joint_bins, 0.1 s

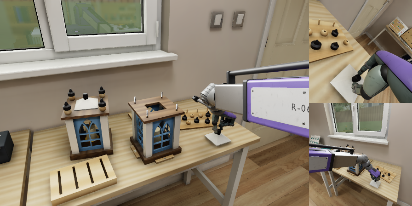R joints 14 69 143 -40 -56 81, 657 -241 59, 0 0 -100, 25 -97 0, 9, tips 16 26 122, 16 64 123, 7 36 87, -8 31 78, -18 32 70. Torso joints 708. Base. Camera 88 312 550, 82 -35 -44, -39 -92 1

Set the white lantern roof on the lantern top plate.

128 128 128 128 128 128 8 128 130 128 128 126 127 128 128 128 128 128 128 128 128 128 128 128 128 128
